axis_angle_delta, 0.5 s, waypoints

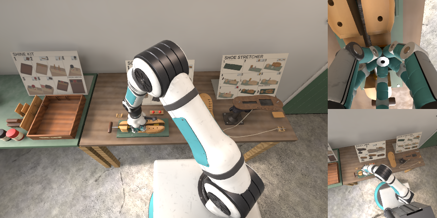R 431 320 65, 0 0 -100, -48 88 0, 13, tips 0 -15 147, 15 -5 146, 9 13 146, -8 11 146, -13 -4 147. Base. Camera 12 187 917, 54 -2 -84, -3 -100 0

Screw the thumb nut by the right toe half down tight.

position: -0.1 0.1 0.0; rotation: 0.00 0.00 -1.00 58.9; gripper: 0.0; thumb: 0.0 0.9 -0.4; index: -1.1 0.5 -0.6; middle: -0.6 -0.9 -0.5; ring: 0.6 -0.9 -0.6; little: 1.3 0.1 -0.8
base: 0.0 0.0 0.0
